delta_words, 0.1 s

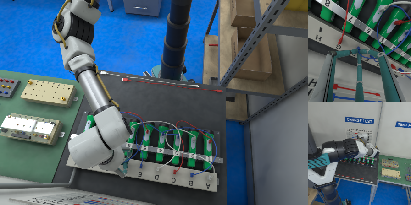R -112 709 71, 13 99 -2, 98 -14 -15, 0, tips 0 -12 199, 4 2 200, -2 1 199. Base. Camera 1594, 0 91 42, 100 0 0

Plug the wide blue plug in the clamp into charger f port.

R down 1 away 1 tipaway 0 open 11t500497501i508504499m490506501 B500500500
